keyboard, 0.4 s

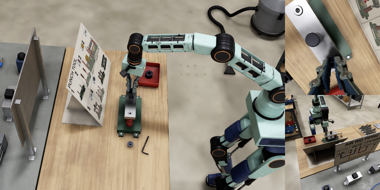R 60 1370 1155, 0 100 -1, -95 0 32, 11. Base. Camera 2410, 6 77 63, 100 -8 0

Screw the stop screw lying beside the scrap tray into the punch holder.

> f1 s1 e12 x11
